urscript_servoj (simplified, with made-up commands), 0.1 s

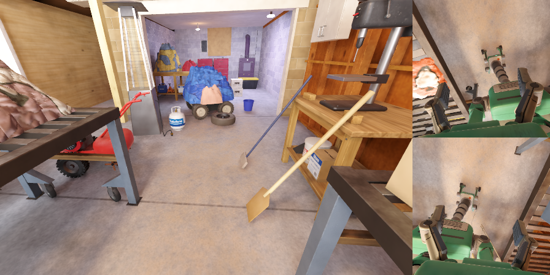R joints 162 7 34 57 -16 -111 26, 435 -187 1458, 0 0 -100, 0 -100 0, 116. L joints 161 4 33 52 -15 -114 25, 438 181 1471, 0 0 -100, 0 -100 0, 116. Torso joints 339. Base. Camera 405 -266 1344, 89 14 -43, 14 -99 -2
right: servoj([2.8356, 0.1135, 0.5997, 0.9988, -0.2818, -1.9323, 0.4539])
right: rq_move(0)
left: servoj([2.8127, 0.0721, 0.5832, 0.9028, -0.2604, -1.9836, 0.4356])
left: rq_move(0)
set_torso([0.339])
set_base([0.000, 0.000, 0.0000])

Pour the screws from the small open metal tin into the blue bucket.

right: servoj([2.8328, 0.1121, 0.5996, 0.9952, -0.2819, -1.9337, 0.4534])
left: servoj([2.8102, 0.0719, 0.5828, 0.9000, -0.2608, -1.9847, 0.4346])
set_base([0.046, 0.001, 0.0001])
